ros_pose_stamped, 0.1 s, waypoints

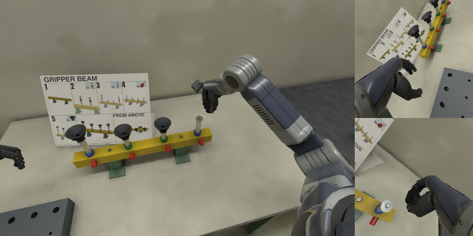R 555 -242 203, 4 -4 -100, 100 1 4, 29, tips 15 21 124, 23 65 125, 6 65 125, -10 43 56, -22 42 51. L 422 381 192, 0 0 -100, -77 64 0, 52, tips 15 -13 124, 24 -81 125, 6 -80 125, -10 -40 66, -21 -39 60. Base. Head -13 45. Camera 113 -18 617, 69 -16 -71, -23 -97 0
right_pose: {position: {x: 0.5550, y: -0.2424, z: 0.2028}, orientation: {x: 0.705, y: 0.709, z: 0.003, w: 0.028}}
right_gripper: {position: 0.0288}
right_thumb: {thumb_x: 0.0148, thumb_y: 0.0215, thumb_z: 0.1238}
right_index: {index_x: 0.0234, index_y: 0.0654, index_z: 0.1249}
right_middle: {middle_x: 0.0059, middle_y: 0.0651, middle_z: 0.1248}
right_ring: {ring_x: -0.0100, ring_y: 0.0434, ring_z: 0.0557}
right_little: {little_x: -0.0217, little_y: 0.0417, little_z: 0.0510}
left_pose: {position: {x: 0.4223, y: 0.3811, z: 0.1920}, orientation: {x: 0.422, y: -0.907, z: 0.000, w: 0.002}}
left_gripper: {position: 0.0523}
left_thumb: {thumb_x: 0.0150, thumb_y: -0.0132, thumb_z: 0.1242}
left_index: {index_x: 0.0242, index_y: -0.0806, index_z: 0.1253}
left_middle: {middle_x: 0.0059, middle_y: -0.0803, middle_z: 0.1253}
left_ring: {ring_x: -0.0095, ring_y: -0.0403, ring_z: 0.0663}
left_little: {little_x: -0.0215, little_y: -0.0389, little_z: 0.0597}
base: {forward: 0.0000, left: 0.0000, turn_left: 0.000}
head: {pan: -0.227, tilt: 0.784}

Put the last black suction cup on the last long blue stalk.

right_pose: {position: {x: 0.5299, y: -0.2135, z: 0.2347}, orientation: {x: 0.701, y: 0.713, z: 0.000, w: 0.001}}
right_gripper: {position: 0.0146}
right_thumb: {thumb_x: 0.0158, thumb_y: 0.0354, thumb_z: 0.1210}
right_index: {index_x: 0.0226, index_y: 0.0593, index_z: 0.1235}
right_middle: {middle_x: 0.0055, middle_y: 0.0569, middle_z: 0.1217}
right_ring: {ring_x: -0.0104, ring_y: 0.0430, ring_z: 0.0555}
right_little: {little_x: -0.0208, little_y: 0.0400, little_z: 0.0528}
left_pose: {position: {x: 0.4219, y: 0.3808, z: 0.1922}, orientation: {x: 0.421, y: -0.907, z: -0.001, w: -0.001}}
left_gripper: {position: 0.0521}
left_thumb: {thumb_x: 0.0150, thumb_y: -0.0136, thumb_z: 0.1242}
left_index: {index_x: 0.0241, index_y: -0.0813, index_z: 0.1252}
left_little: {little_x: -0.0213, little_y: -0.0390, little_z: 0.0598}
base: {forward: 0.0001, left: -0.0004, turn_left: 0.000}
head: {pan: -0.209, tilt: 0.782}
